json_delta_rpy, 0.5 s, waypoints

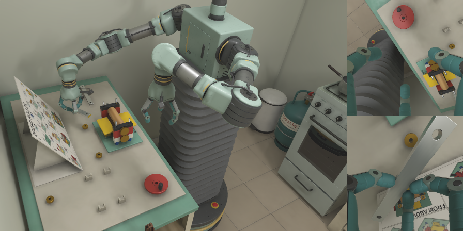R 605 -225 927, 0 0 -100, 86 51 0, 18, tips 0 -24 133, 10 10 129, -8 10 129. L 400 231 1173, 0 0 -100, 100 -1 0, 78, tips 0 47 146, 40 -24 147, -41 -23 147. Base. Camera 828 930 1847, -44 -64 -63, -86 50 9

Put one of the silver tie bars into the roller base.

{"right": {"position": {"x": -27.2, "y": 22.8, "z": 63.2}, "rotation": {"roll": 0.4, "pitch": 0.3, "yaw": 44.7}, "grip": 0.02, "thumb": {"thumb_x": 0.0, "thumb_y": 10.9, "thumb_z": -6.2}, "index": {"index_x": -1.0, "index_y": -6.9, "index_z": -3.0}, "middle": {"middle_x": 1.0, "middle_y": -9.0, "middle_z": -3.1}}, "left": {"position": {"x": 0.1, "y": 0.3, "z": 0.1}, "thumb": {"thumb_x": 0.0, "thumb_y": -0.2, "thumb_z": 0.0}, "index": {"index_x": 0.2, "index_y": -0.2, "index_z": 0.0}, "middle": {"middle_x": -0.6, "middle_y": -0.2, "middle_z": -0.1}}}
